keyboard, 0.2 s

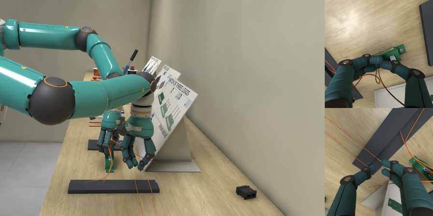R -41 370 875, 0 100 1, -82 -1 58, 11, tips 0 -14 146, 12 14 146, -12 13 147. L -147 399 1012, -6 100 -3, 27 5 96, 0, tips 0 11 129, 12 -1 128, -12 -12 131. Base. Camera 435, 2 22 98, 100 -9 0

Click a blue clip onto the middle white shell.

R> f11 w7 k1 e2
